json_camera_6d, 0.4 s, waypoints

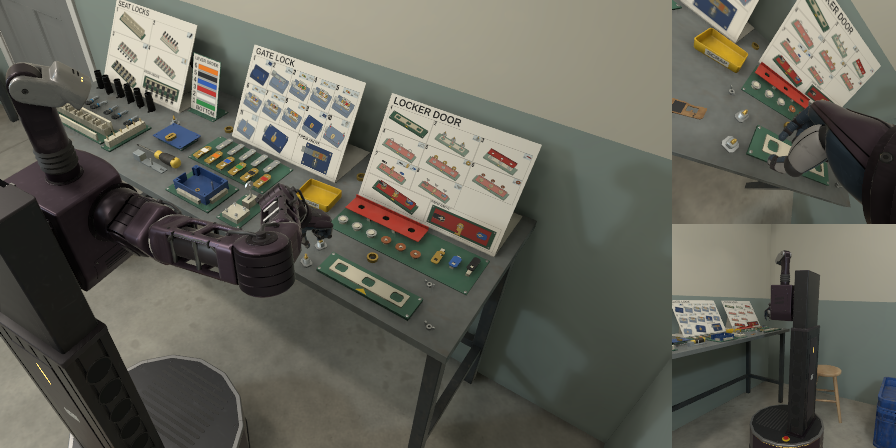R -51 38 1251, -1 74 68, 75 -44 49, 14, tips 13 20 104, 13 56 105, 6 37 62, -8 34 55, -18 32 50. Base. Camera 1803, 0 -73 -68
{"arm": {"position": [-0.051, 0.038, 1.251], "rotation": [-0.657, -0.514, 0.552, 0.754, -0.441, 0.487], "gripper": 0.014, "thumb": [0.013, 0.020, 0.104], "index": [0.013, 0.056, 0.105], "middle": [0.006, 0.037, 0.062], "ring": [-0.008, 0.034, 0.055], "little": [-0.018, 0.032, 0.050]}, "base": [0.000, 0.000, 0.000]}

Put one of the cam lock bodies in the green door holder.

{"arm": {"position": [-0.075, 0.064, 1.328], "rotation": [-0.543, -0.576, 0.611, 0.840, -0.369, 0.399], "gripper": 0.017, "thumb": [0.013, 0.019, 0.105], "index": [0.012, 0.059, 0.105], "middle": [0.005, 0.037, 0.062], "ring": [-0.009, 0.034, 0.055], "little": [-0.018, 0.033, 0.050]}, "base": [0.000, 0.000, 0.000]}
